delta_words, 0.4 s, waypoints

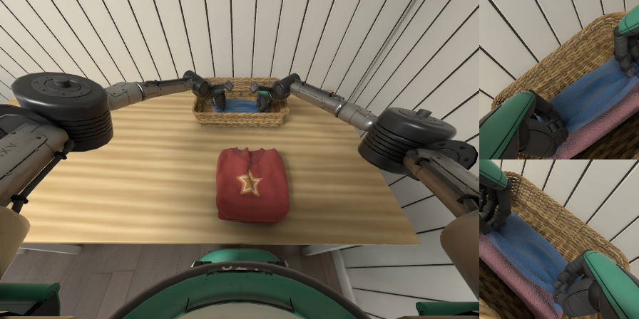R 89 461 596, -15 99 6, -19 -9 98, 1, tips 12 44 122, 17 59 126, 3 60 127, -13 51 122, -28 53 109. L -77 456 601, 14 99 6, -18 9 -98, 1, tips 18 -44 122, 19 -61 126, 4 -59 125, -12 -53 122, -27 -55 109. Base. Head 0 49. Camera 500, 0 82 57, 100 0 0

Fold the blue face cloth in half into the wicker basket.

R right 1 up 2 away 2 tipaway 2 close 1t507528486i503479491m501486494r500499500l500500500 L left 1 up 4 away 3 tipaway 2 close 1t501474486i501523491m500508496r500500500l500500500 B500500500 E500500
